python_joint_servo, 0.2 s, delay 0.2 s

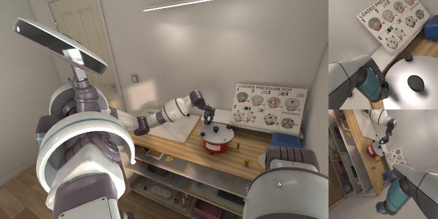R joints 46 103 -36 128 87 -34 -28, 545 -452 1138, 37 -27 -89, 58 81 -1, 34, tips 21 21 153, 21 96 155, 9 54 93. L joints 56 21 -30 95 14 -92 40, 810 164 974, -1 0 -100, -98 -21 1, 15, tips 21 -32 153, 23 -79 155, 8 -56 78. Torso joints 527. Base. Camera 76 -598 1640, 39 79 -46, 87 -49 -10
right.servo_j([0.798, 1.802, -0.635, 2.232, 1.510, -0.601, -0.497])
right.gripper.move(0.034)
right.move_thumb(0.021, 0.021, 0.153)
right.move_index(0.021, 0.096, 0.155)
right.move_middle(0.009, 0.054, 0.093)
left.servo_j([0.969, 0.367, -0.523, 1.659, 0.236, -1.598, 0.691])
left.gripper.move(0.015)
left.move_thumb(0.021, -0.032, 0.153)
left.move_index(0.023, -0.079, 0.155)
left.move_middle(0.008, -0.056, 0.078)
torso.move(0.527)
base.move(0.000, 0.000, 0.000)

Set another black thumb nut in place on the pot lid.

right.servo_j([0.797, 1.798, -0.632, 2.229, 1.510, -0.605, -0.497])
right.move_middle(0.009, 0.055, 0.092)
left.servo_j([0.968, 0.366, -0.522, 1.653, 0.234, -1.592, 0.689])
left.gripper.move(0.000)
left.move_thumb(0.022, -0.043, 0.151)
left.move_index(0.024, -0.069, 0.153)
